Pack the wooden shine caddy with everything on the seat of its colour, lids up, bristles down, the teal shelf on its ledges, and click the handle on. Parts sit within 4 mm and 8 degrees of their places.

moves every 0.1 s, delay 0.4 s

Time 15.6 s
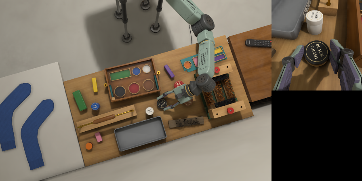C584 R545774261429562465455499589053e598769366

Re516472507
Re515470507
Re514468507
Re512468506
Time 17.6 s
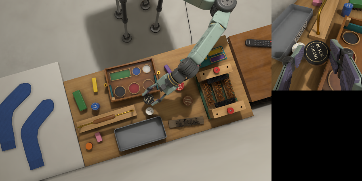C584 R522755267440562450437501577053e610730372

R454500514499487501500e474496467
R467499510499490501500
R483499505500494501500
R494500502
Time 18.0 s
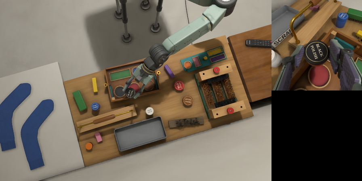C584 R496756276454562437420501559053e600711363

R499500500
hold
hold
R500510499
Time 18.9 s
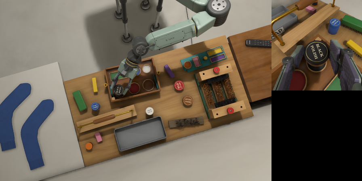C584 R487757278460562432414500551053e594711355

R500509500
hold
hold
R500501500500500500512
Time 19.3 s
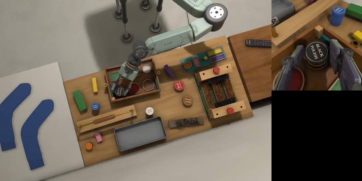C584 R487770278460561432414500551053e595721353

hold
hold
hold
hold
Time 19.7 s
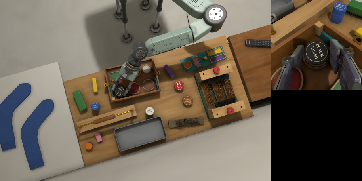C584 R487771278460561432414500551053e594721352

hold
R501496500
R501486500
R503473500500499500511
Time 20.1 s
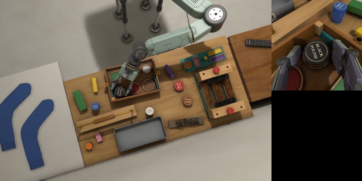C584 R487771278460561432414500551065e595721352

R512461499500497499500e503470513
R525459497500494500500e509469522
R544474495500489500500e516481528
R557492493500485500500e520495530
R563500492500483500500e520500530
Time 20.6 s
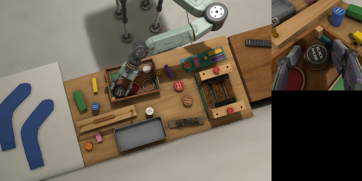C584 R488764278460561432414500550068e595714355

R564502493500482500500e519501530
R563502494500483500500e516501528
R564502493500483500500e514501527
R563501493500483500500e512501525
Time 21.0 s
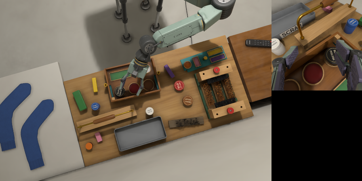C584 R507755276473562426406501535076e603709368

R563501493500483500500e510501523
R562501494500483500500e508501520
R563501494500483500500e506501518
R561501494500484500500
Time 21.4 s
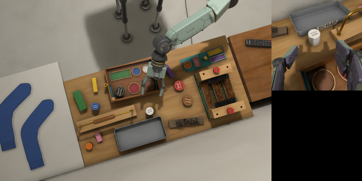C584 R531755273489561422401500514076e608709377

R555501494501485499500
R541500496501488499500
R525500498500493500500
R512500499
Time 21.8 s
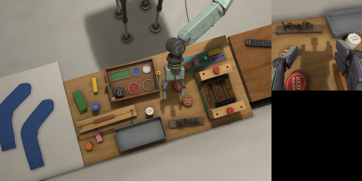C584 R561756270511561422401499486076e612710388

hold
hold
hold
R500500500
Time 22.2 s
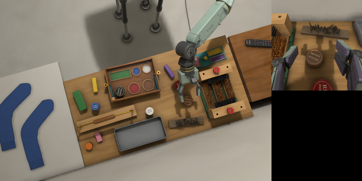C584 R576756269522562425404500472076e613711390

R500504500500499500494
R500515499500499499500
R500526498e502512494
R501535496e502518492
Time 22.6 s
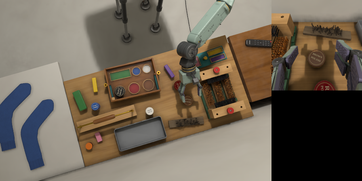C584 R576756269522562425404500472076e613711390

R501535495e502521492
R501529494e501518492
R501516496500500500476
R501508499
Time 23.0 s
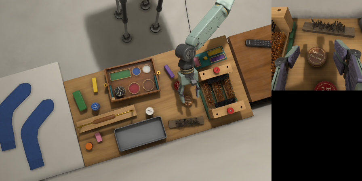C584 R577765268523562425404501471070e614716388

R501503500
hold
hold
hold
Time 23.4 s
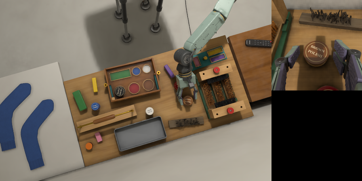C584 R577773266523562425404501471069e614721385

hold
hold
R500489500
R499475500
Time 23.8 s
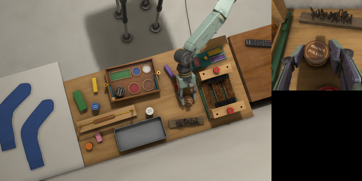C584 R577774266523562425404501471053e614721385

R495458502500499500500e494473501
R487452505500496500500e492468499
R469466511500491500500e486473483
R453485517500486500500e479479465
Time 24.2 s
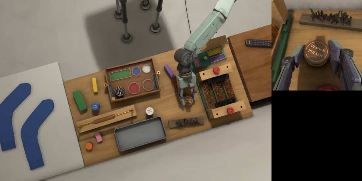C584 R577769266523562425404501471053e614719386

R443497520499482500500e473490449
R441500521499482500500e469504441
R442502521500482500500
R442502522501482500500e450492442
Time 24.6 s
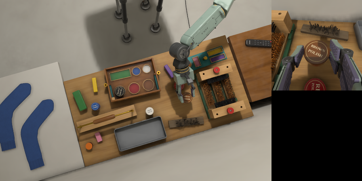C584 R565755271531562428408500460053e608707380

R444502521500483499500e444489447
R448501520500484500500e445495454
R458502515500488500500e453493467
R471501510500492500500e464488482
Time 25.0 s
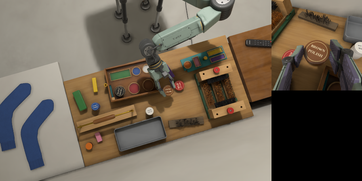C584 R544755279547562437420500440053e598708361

R486500505500496500500e481490493
hold
hold
hold
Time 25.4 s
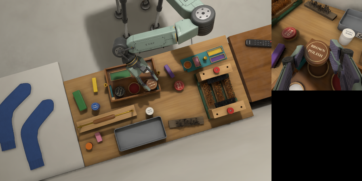C584 R524756286559561447433500426053e576704343

hold
hold
R501513500
R501527500
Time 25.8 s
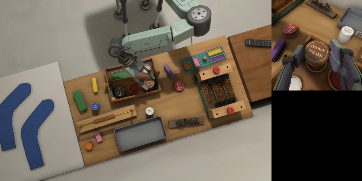C584 R522756287560561449435500424053e571701341

R501532500
R500528501
R499521501e497507496
R499515500e496499498
R500507500
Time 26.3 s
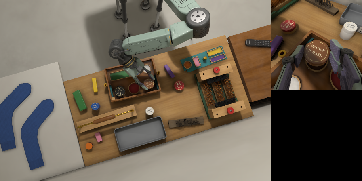C584 R523765287560561449435500424053e571706339

hold
R500501500501500500504
hold
hold
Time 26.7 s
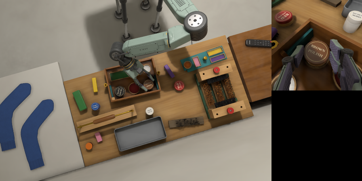C584 R522771287560561448435500424053e570707338

R501501500500500500500
hold
hold
R500501500501500500510
R500501500501500500508
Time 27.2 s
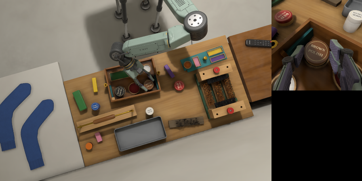C584 R522771287560561448435500424053e570707338

hold
hold
R500494500
R500484500
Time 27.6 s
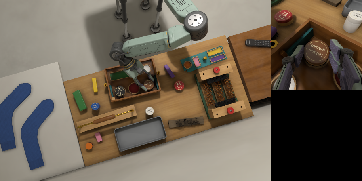C584 R522771287560562448435500424055e570707338

R503471500500500500515
R507459500500501500500
R520462501500505500500
R539479502500511500500
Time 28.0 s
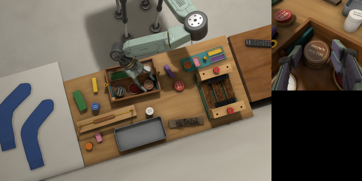C584 R522770287560562449435500424061e570705338

R554495503500515500500e562503552
R558501503500516500500e566518558
R556502503500515500500e559520564
R554501503499515499500e549515569
